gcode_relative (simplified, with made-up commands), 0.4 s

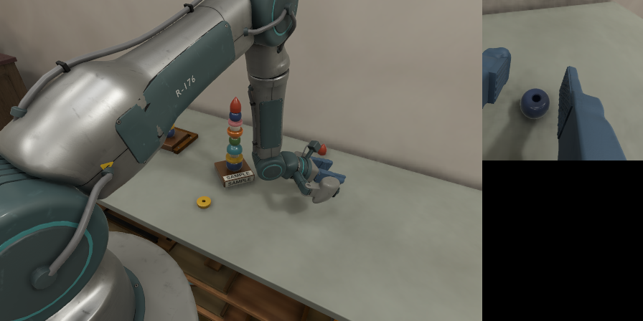R 667 -256 836, 58 -71 -40, -77 -63 0, 54. Base. Camera -17 -240 1352, 73 32 -60, 42 -90 4

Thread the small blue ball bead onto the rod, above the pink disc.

G91 G1 X6.1 Y-4.1 Z-29.1
